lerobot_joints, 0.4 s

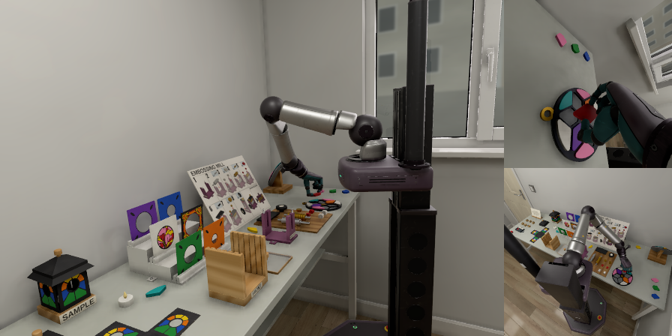R joints 6 74 -47 103 9 36 89, 236 -358 52, -25 8 -96, -69 -71 12, 20, tips 17 23 107, 17 69 108, 7 45 63, -10 43 56, -22 42 51. Torso joints 774. Base. Camera 258 1208 485, 18 -97 -18, -98 -17 -6
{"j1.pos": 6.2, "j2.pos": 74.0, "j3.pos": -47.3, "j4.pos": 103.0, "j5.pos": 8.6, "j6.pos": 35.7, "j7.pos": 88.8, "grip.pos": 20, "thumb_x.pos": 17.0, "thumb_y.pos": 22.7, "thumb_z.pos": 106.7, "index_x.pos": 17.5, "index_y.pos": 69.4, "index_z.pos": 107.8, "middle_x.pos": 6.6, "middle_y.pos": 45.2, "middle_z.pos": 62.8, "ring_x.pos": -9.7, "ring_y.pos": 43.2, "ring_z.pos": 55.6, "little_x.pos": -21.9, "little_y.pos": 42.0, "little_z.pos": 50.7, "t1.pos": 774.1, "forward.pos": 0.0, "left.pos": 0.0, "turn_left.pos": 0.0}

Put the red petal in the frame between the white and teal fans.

{"j1.pos": 11.5, "j2.pos": 77.1, "j3.pos": -44.5, "j4.pos": 95.2, "j5.pos": 10.3, "j6.pos": 45.8, "j7.pos": 89.1, "grip.pos": 4, "thumb_x.pos": 16.8, "thumb_y.pos": 27.4, "thumb_z.pos": 104.5, "index_x.pos": 18.5, "index_y.pos": 62.3, "index_z.pos": 104.8, "middle_x.pos": 6.7, "middle_y.pos": 44.4, "middle_z.pos": 63.4, "ring_x.pos": -9.8, "ring_y.pos": 43.4, "ring_z.pos": 55.5, "little_x.pos": -21.6, "little_y.pos": 42.0, "little_z.pos": 50.6, "t1.pos": 773.8, "forward.pos": 0.0, "left.pos": -0.2, "turn_left.pos": 0.0}
